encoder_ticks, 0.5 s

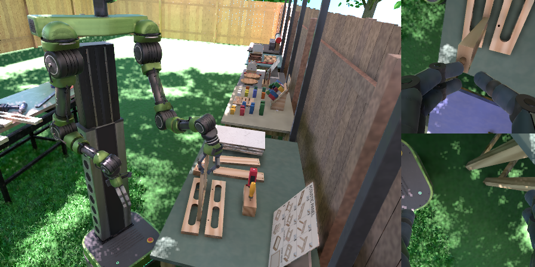R joints -11 -23 107 18 -100 23, 312 -135 910, 33 10 -94, 92 -27 30, 126, tips 0 -75 146, 12 74 147, -12 74 147. L joints -8 24 91 -16 -92 -131, 622 135 1126, -8 -25 -96, 74 64 -23, 13, tips 0 16 145, 12 -14 144, -12 -14 146. Torso joints 833. Base. Camera 1295 -676 1867, -59 66 -46, 73 69 6
1919,1791,3260,2258,905,2314,126,0,-75,146,12,74,147,-12,74,147,1953,2321,3082,1866,1004,559,13,0,16,145,12,-14,144,-12,-14,146,833,0,0,2048

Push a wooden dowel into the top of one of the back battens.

1919,1794,3261,2258,901,2316,126,0,-75,146,12,74,147,-12,74,147,1950,2310,3058,1864,1038,571,14,0,16,145,12,-18,150,-12,-14,146,831,0,0,2048
